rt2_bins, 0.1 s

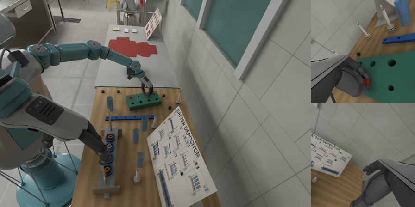R 553 -250 543, 0 0 -100, 100 0 0, 96, tips 15 -12 123, 21 106 124, 4 106 125. L 577 528 54, 0 0 -100, -97 25 0, 11, tips 15 -34 124, 24 -60 125, 6 -60 125. Base. Camera 707 -406 856, -4 73 -69, 98 16 11

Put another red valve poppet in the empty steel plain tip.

0 128 128 128 128 128 128 0 128 128 128 128 128 128 128 128 128 128 128 130 128 128 128 255 128 128 128 128 128 128 128 129 128 128 128 128
